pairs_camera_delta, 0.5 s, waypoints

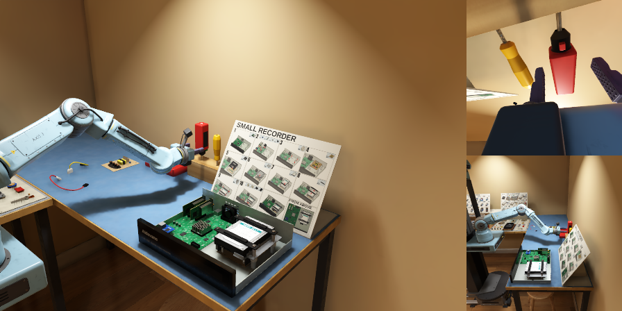R -131 -22 1470, 64 -21 74, -77 -25 59, 66. Base. Camera 656, 2 -93 -37

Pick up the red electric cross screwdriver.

position x=+24 y=-13 z=+37 rotation rx=+0.0 ry=-0.1 rz=+0.0 | base forward=+0 left=+0 turn_left=+0.0
